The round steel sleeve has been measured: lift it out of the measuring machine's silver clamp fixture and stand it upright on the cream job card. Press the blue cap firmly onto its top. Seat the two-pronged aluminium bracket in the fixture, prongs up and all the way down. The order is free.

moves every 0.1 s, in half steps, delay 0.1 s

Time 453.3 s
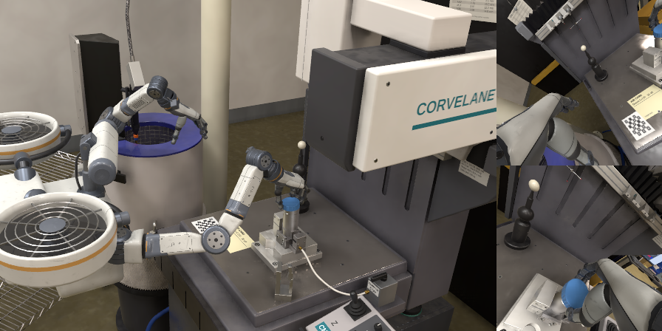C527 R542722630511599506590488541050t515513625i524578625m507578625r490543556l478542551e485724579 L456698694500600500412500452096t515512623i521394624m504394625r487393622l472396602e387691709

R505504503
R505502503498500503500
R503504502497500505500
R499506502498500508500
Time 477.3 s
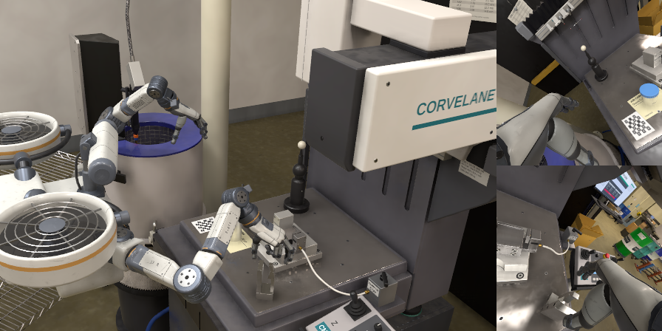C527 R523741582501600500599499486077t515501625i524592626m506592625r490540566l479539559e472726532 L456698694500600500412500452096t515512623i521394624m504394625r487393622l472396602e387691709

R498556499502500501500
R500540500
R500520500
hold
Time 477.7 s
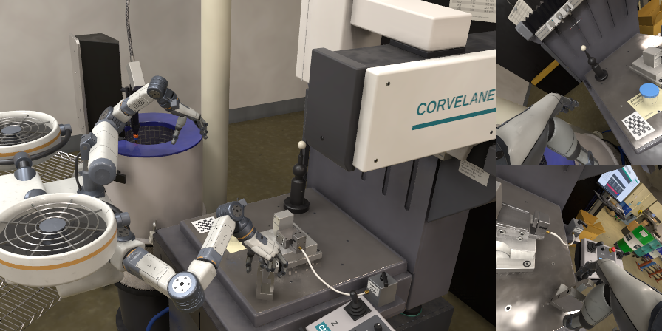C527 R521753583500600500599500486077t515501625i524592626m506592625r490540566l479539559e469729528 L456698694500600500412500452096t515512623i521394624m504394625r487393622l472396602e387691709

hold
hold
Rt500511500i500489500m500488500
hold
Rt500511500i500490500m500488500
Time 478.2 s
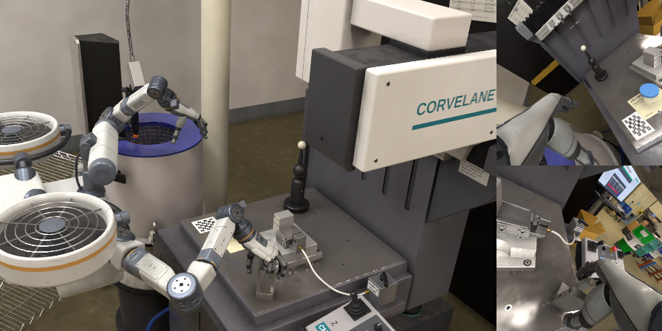C527 R521754582500600500599500486066t515506625i524587626m506586625r490540566l479539559e468729527 L456698694500600500412500452096t515512623i521394624m504394625r487393622l472396602e387691709

Rt500510500i500489500m500495500
Rt500510500i500488500m500501500
Rt500509500i500494500m500503500
Rt500498500m500498500
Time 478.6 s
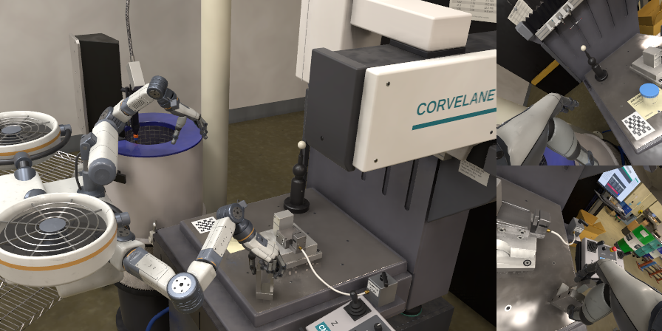C527 R521754582500600500599500486044t515519625i524573626m507582626r490540566l479539559e469729527 L456698694500600500412500452096t515512623i521394624m504394625r487393622l472396602e387691709

Rt501506499i499496499m500491499r500500499l500500499
Rt502517495i499490497m499486497r500500497l500500497
Rt502526493i498487497m499484496
Rr500500497
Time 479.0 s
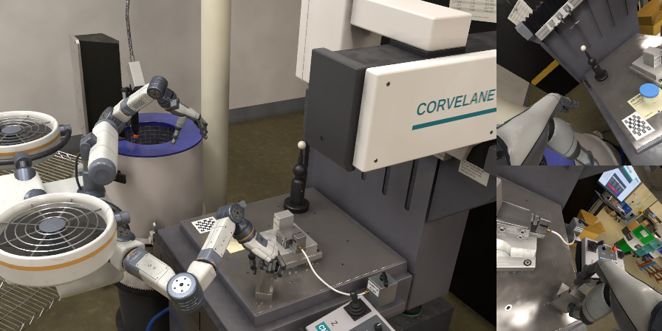C527 R521754582500600500599500486037t516521624i523566624m506581626r490540564l479539557e469729527 L456698694500600500412500452096t515512623i521394624m504394625r487393622l472396602e387691709

Rt500524493i499492498m500480495r500500497l501501498
Rm500478495l501501498
Rr500500497l501501498
Rt499523493r500500497l500500498
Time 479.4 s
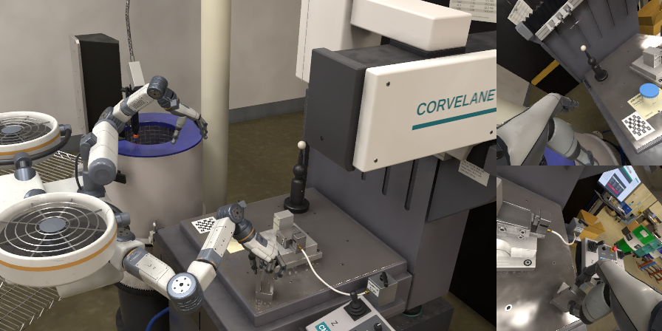C527 R521754583500600500599500486030t517524624i522556621m505582626r490540561l479540555e469729527 L456698694500600500412500452096t515512623i521394624m504394625r487393622l472396602e387691709

Rt498521494l500500498
R500496500t498519495i500501501m501480495r500501497l500500498
R500484500t498518495i500502501m501481495l500501498
R500464500500498500500t498517496m501481496
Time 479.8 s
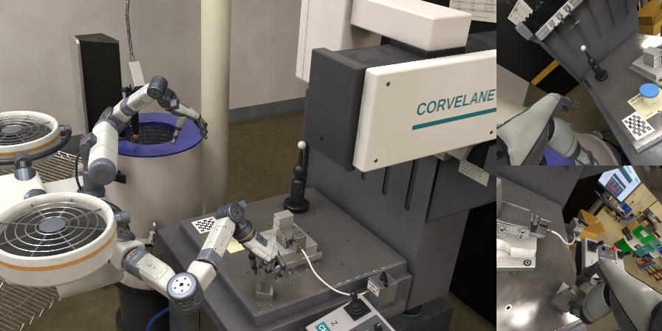C527 R521753582500600500599500486031t516524624i522557622m506582626r490541558l479541552e469729528 L456698694500600500412500452096t515512623i521394624m504394625r487393622l472396602e387691709

R500442500500492500500t497516496m500482496r500501499
R500422500500484500500i501501500m500481495
R501410503500474500500t498516496r500501499
R502404508501468498500i500502501m500482496r500501499
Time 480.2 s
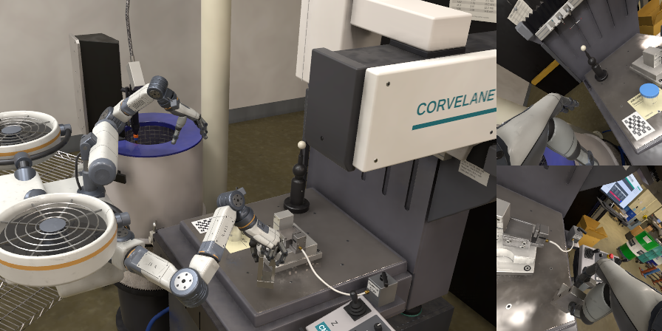C527 R521737583500600500600500498033t514522624i523558622m506582626r490542557l478541551e472725531 L456698694500600500412500452096t515512623i521394624m504394625r487393622l472396602e387691709

R508408523501468498500t499516496
R517416539500468500500m500483496r499501499
R527438559500466500500
R534462574501466498500t500515497e525470562
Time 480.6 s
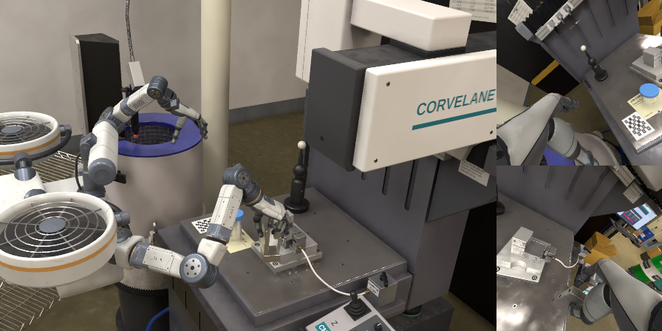C527 R524721589500600501598500520034t514522624i522560623m507582626r490543556l478541551e476720539 L456698694500600500412500452096t515512623i521394624m504394625r487393622l472396602e387691709

R538482583499468497500
R540496589499468497500
R541504590501468498500
R540504584502470497500
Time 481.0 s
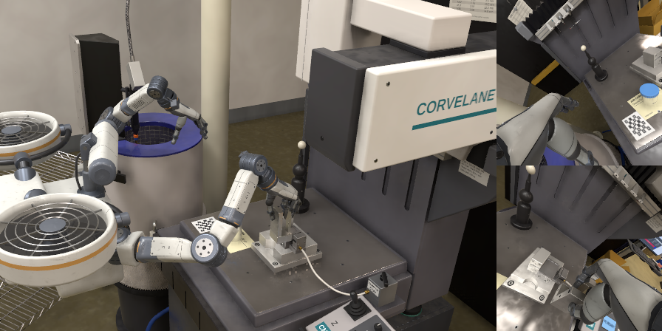C527 R533718607500600500590500544034t514521624i522560623m507581626r489543556l478541551e482715554 L456698694500600500412500452096t515512623i521394624m504394625r487393622l472396602e387691709

R534502579502476497500
R529502567501484498500
R523500552
R518500538
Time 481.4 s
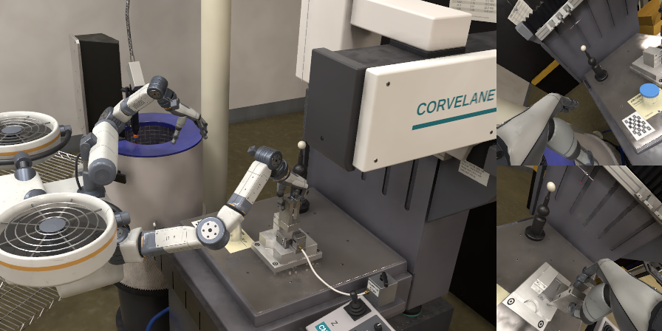C527 R540719623500600501581500558034t514521624i522560623m507581626r489543556l478541551e484712569 L456698694500600500412500452096t515512623i521394624m504394625r487393622l472396602e387691709

R510498519
hold
R500498500
hold
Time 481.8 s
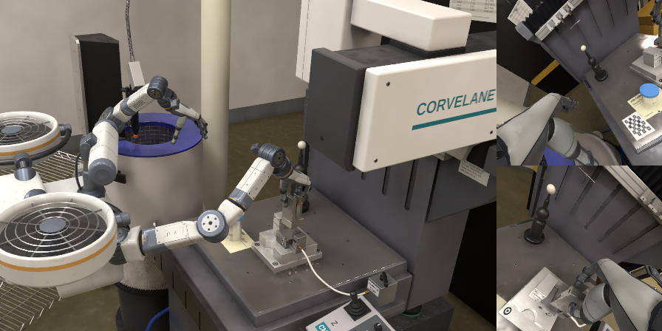C527 R542719627501600501582499558034t514521624i522560623m507581626r489543556l478541551e483710575 L456698694500600500412500452096t515512623i521394624m504394625r487393622l472396602e387691709

hold
hold
R500504504502506501500
R499512511503512504500
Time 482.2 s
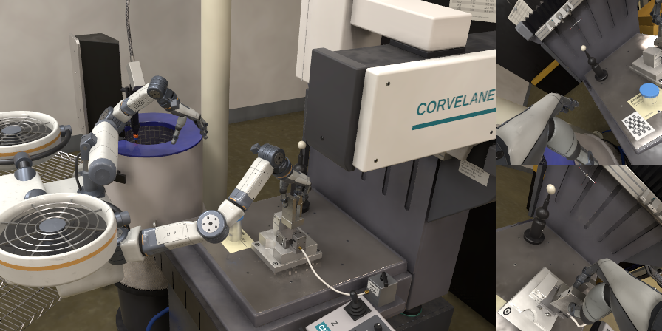C527 R542719628501600502583498556034t514521624i522560623m507581626r489543556l478541551e483710574 L456698694500600500412500452096t515512623i521394624m504394625r487393622l472396602e387691709

R499522511503512504500
R499530506503510504500
R499530502
R500524500
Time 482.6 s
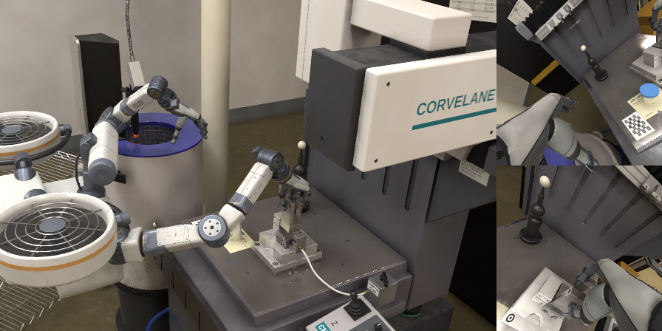C527 R542725629498600503587500550034t514521624i522560623m507581626r489543556l478541551e484713574 L456698694500600500412500452096t515512623i521394624m504394625r487393622l472396602e387691709

R499518502
R499512502
R500508500t501516497m499484496
R501506498
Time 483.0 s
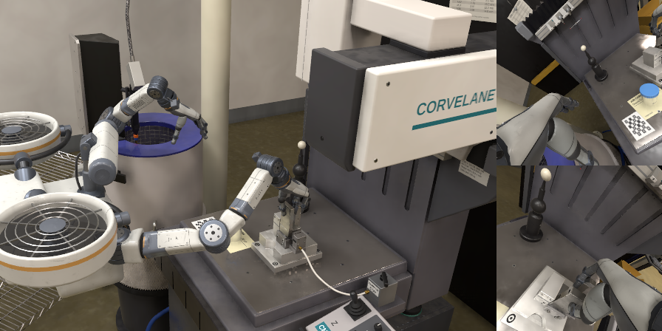C527 R542729630498600503586500550034t515521624i522560623m507581626r489543556l478541551e485717572 L456698694500600500412500452096t515512623i521394624m504394625r487393622l472396602e387691709

R500506500
R498506499
hold
Rt500514497
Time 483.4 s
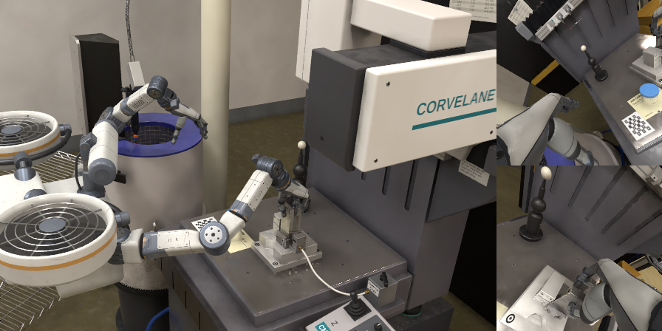C527 R542730629499600504586499550034t515522625i522560623m506581626r489543556l478541551e485718572 L456698694500600500412500452096t515512623i521394624m504394625r487393622l472396602e387691709

R500504500
hold
Rt508491500i499505502m500506500
Rt509479500i498510502m501512501
Rt509481501i498512502m501512501
R500504500t508479499i499512502m501512500
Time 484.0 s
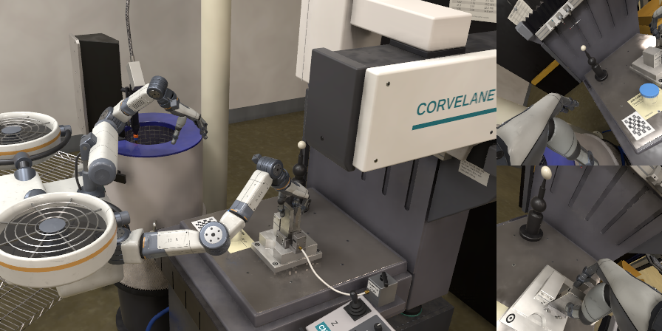C527 R542730629498600504586500550046t521515625i521564625m506586626r489543556l478541551e485718572 L456698694500600500412500452096t515512623i521394624m504394625r487393622l472396602e387692709

Rt509481497i500512501m501512499
Rt509481495i501512501m501512499
Rt509482493i503512500m501512498
Rt510484492i502512500m500512498
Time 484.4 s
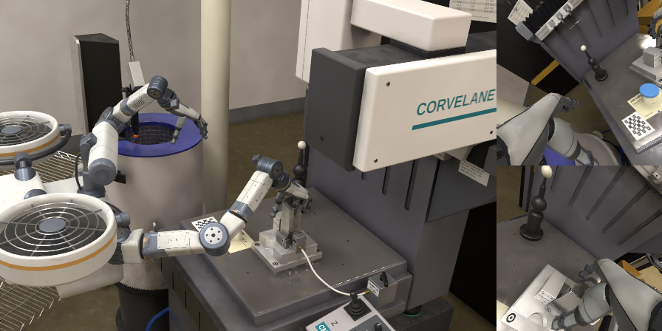C527 R542731629498600503586500550088t532488623i521580627m508602626r489543556l478541551e485718572 L456698694500600500412500452096t515512623i521394624m504394625r487393622l472396602e387691709

Rt510487492i501512499m498512497
Rt509490492i500512498m497512496
Rt511491491i500512497m497512495
Rt511493492i501512497m498512495
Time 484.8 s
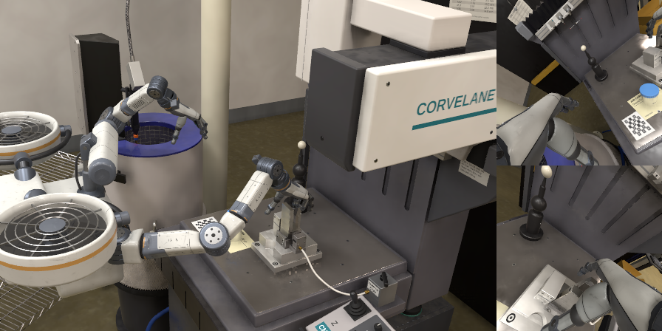C527 R542731629498600503586500550096t545475615i523595626m506617623r489543556l478541551e485718572 L456698694500600500412500452096t515512623i521394624m504394625r487393622l472396602e387691709

Ri501512496m499512494
R500496500t507499497i501512496m500511494
R500476500t510500494i501511495m500511493
R502456497t511499494i501511495m500508495
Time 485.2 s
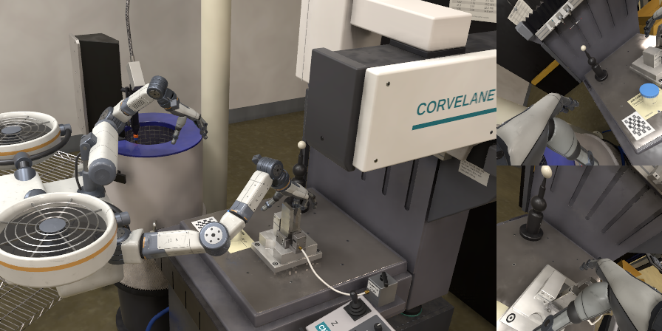C527 R542730629498600503586500550096t558471608i524613621m505634615r489543556l478541551e485717573 L456698694500600500412500452096t515512623i521394624m504394625r487393622l472396602e387691709

R519450479t508498494i501509495m500506496
R540456458501502498500t506499497i501509495m500504498
R556480442508512498500t509500493i501506495m500504498
R563500432514520496500t509500494i500506496
